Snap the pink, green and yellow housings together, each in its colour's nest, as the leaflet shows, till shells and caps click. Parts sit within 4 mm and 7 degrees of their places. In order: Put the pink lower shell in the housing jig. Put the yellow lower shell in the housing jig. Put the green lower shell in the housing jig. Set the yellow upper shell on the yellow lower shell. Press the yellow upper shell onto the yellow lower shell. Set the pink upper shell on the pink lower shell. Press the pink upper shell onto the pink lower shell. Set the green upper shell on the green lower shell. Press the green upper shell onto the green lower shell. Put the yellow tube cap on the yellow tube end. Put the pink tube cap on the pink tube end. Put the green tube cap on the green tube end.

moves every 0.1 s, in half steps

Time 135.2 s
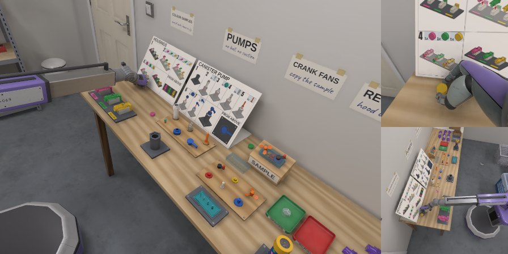C539 R433680581469579553586500551008t515528622i515567623m506536586r492531578l482532570e410639518

Rt502518493i503480495m500498496r500499496
Rt501511497i502488498m500498496r500499496l502499496
Rt500507498i501493499m500498496r500499496l501499496
Rm500499496r500499496l501499496
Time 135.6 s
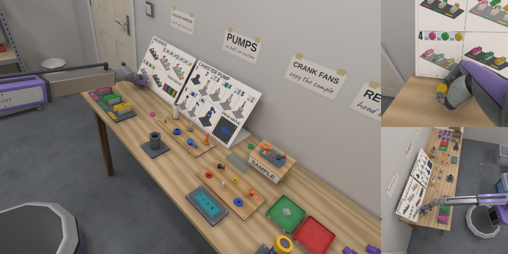C539 R433680581469579553586500551006t515529621i516567623m506534581r492530573l483531564e410639518

Ri500492498m500499496r500499496l501499496
Rm500499496r500499496l501500497
Rm500499496r500499496
R499488499m500499496r500499496l500501498
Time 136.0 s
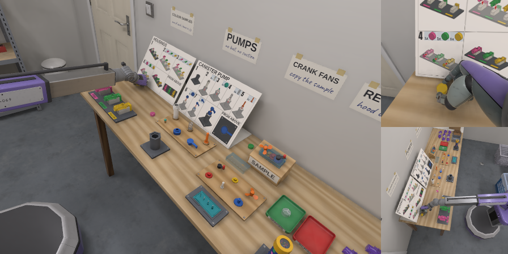C539 R433680581469579553586500551006t515528621i515567622m507533576r492529569l484530560e410639518

R499476499m500499496r500499496
R491458495499498499500
R480444493497494494500m500500497r500500497l500501499
R451436486492486488500
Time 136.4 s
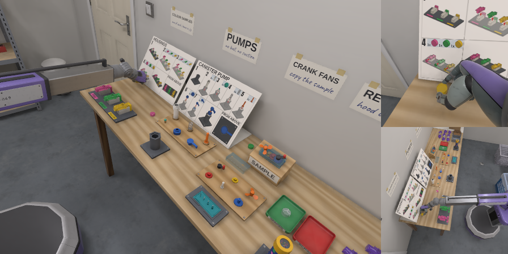C539 R431673580469580552585499552006t515528621i515567622m507532572r492528566l483531558e409632518

R422440479489480479500
R405446474486476474500t501509498i501491499r499501498
R400454474484474472500t501511497i502489498
R398460473483472474500t501513496i502486497
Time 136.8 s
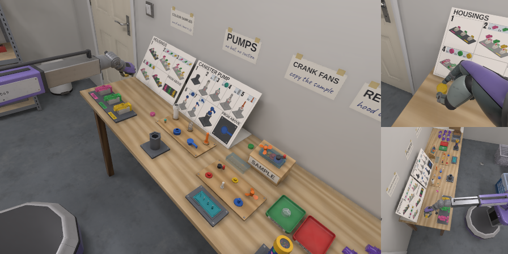C539 R413662575476589539575491565005t515529621i515567623m507532570r492529564l483531557e392620514

R400464474483472474500t502515495i503483496
R400466474483472474500t502517494i503481495
R397470471484472472500t502520492i503480494r500500498
R397474471486474474500
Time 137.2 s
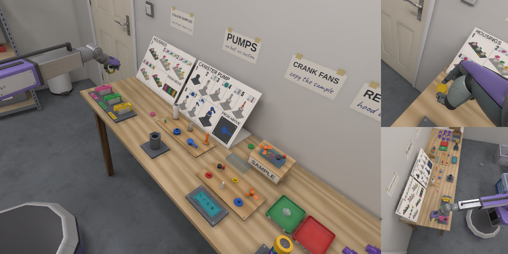C539 R393656569489596525559486580005t515529621i516566623m507532571r492529564l483531557e373612510

R398476473485474475500m500501499
R398480473483474474500t502519493
R398482473483472474500
R398486473485472475500
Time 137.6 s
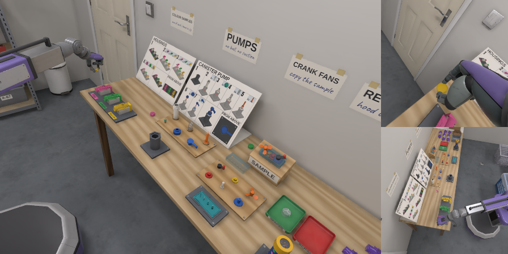C539 R372652563504599514540486590005t515529621i516566622m507533570r492528564l483532557e353607506

R397490471483472474500
R398494473483474474500
R401496473485474475500
R412500475488478478500
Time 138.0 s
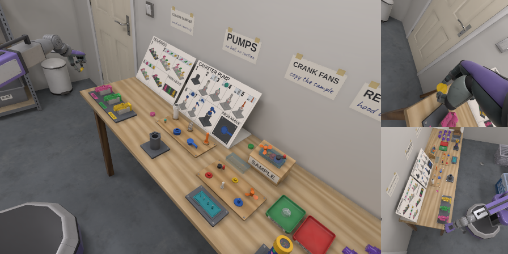C539 R352651558521598505520491598005t515529621i516566622m507533570r492528564l483532557e333605503

R432502479489482482500
R461502486492490490500
hold
R499498499t502517494i502481495
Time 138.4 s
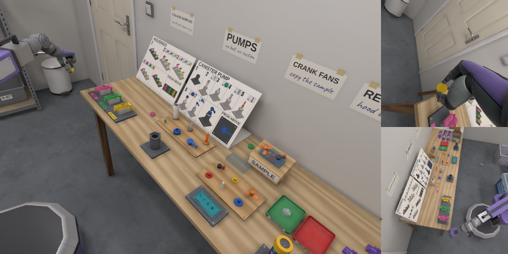C539 R343652555530596502511495599005t515529621i516566622m507533570r492528564l483532557e324605501

Rt502510497i501488498
Rt502506499i501492499
Rt501506498 B500499500
B500494500
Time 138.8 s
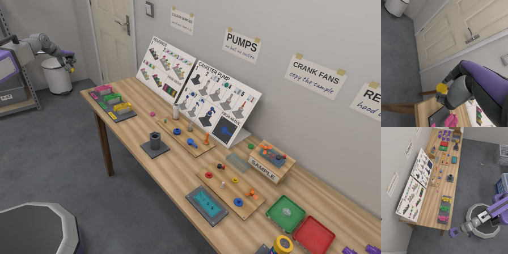C539 R342652555529596502511495599006t516528622i515567623m507533570r492528564l483532557e324605501

Rt500508498 B501487500
R504498496t500510498i501490498 B502479500
B502470500
B503463500
